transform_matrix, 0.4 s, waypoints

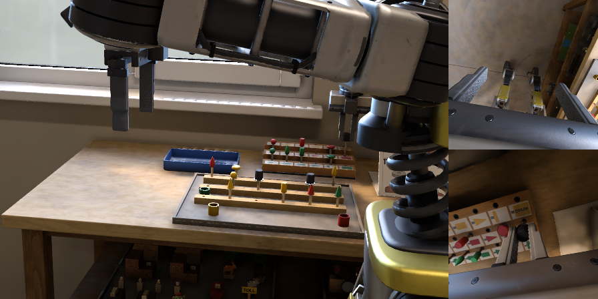R 50 -745 99, 1 -9 -100, -100 0 -1, 18. L 399 64 314, 0 0 -100, 0 -100 0, 110. Base. Camera 148 847 502, 14 -95 -28, -99 -16 4
right matrix: 0.001 -1.000 0.005 0.050 -0.996 -0.001 -0.093 -0.745 0.093 -0.005 -0.996 0.099; gripper: 0.018
left matrix: 1.000 0.000 0.000 0.399 0.000 -1.000 0.000 0.064 0.000 0.000 -1.000 0.314; gripper: 0.110
base: 0.000 0.000 0.000

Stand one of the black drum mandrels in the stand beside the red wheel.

right matrix: 0.001 -1.000 0.006 0.050 -0.996 -0.001 -0.093 -0.745 0.093 -0.006 -0.996 0.088; gripper: 0.010
